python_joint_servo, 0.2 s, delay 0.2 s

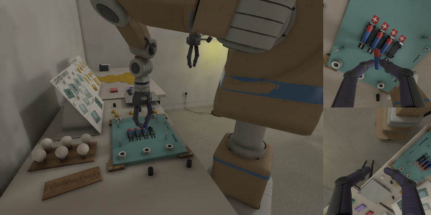R joints 134 30 -116 118 -70 31 85, 341 -226 289, 0 0 -100, 0 100 0, 29, tips 0 -23 146, 0 23 147. L joints 104 7 -128 96 -53 10 -99, 382 137 87, 0 0 -100, -11 -99 0, 8, tips 0 13 146, 0 -12 147. Torso joints 541. Base. Camera -22 611 425, 51 -77 -39, -83 -56 1
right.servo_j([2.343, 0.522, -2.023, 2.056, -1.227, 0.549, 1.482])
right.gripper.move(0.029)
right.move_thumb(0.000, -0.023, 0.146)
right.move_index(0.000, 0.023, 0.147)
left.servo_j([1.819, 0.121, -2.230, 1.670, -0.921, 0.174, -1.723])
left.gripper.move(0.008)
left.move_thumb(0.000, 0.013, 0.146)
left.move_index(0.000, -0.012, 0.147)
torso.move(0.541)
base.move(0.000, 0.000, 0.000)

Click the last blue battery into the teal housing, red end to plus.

right.servo_j([2.339, 0.522, -2.025, 2.058, -1.224, 0.544, 1.484])
right.move_thumb(0.000, -0.024, 0.146)
right.move_index(0.000, 0.023, 0.146)
left.servo_j([1.780, -0.039, -2.236, 1.549, -0.895, 0.209, -2.206])
left.gripper.move(0.000)
left.move_thumb(0.000, 0.006, 0.143)
left.move_index(0.000, 0.000, 0.142)
torso.move(0.543)
